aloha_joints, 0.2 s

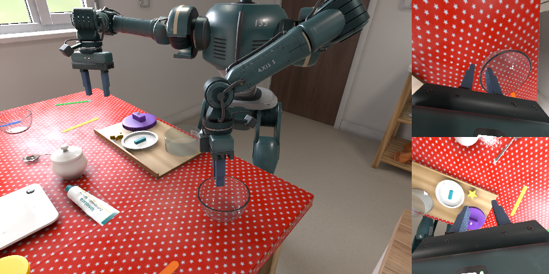R joints 59 98 -49 123 -83 91 22, 326 -417 923, 9 1 -100, 9 -100 0, 50. L joints 108 4 -126 82 105 -60 3, 507 17 805, 15 7 -99, 91 38 16, 26. Torso joints 295. Base. Camera 983 105 1196, -84 -21 -50, -25 97 0
[1.880, 0.074, -2.204, 1.435, 1.833, -1.053, 0.060, 0.23, 1.029, 1.710, -0.860, 2.152, -1.448, 1.586, 0.385, 0.46, 0.295, 0.000, 0.000, 0.000]

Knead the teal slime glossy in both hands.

[1.916, 0.091, -2.178, 1.460, 1.849, -1.085, 0.055, 0.23, 1.029, 1.710, -0.860, 2.152, -1.448, 1.586, 0.385, 0.46, 0.295, 0.000, 0.000, 0.000]
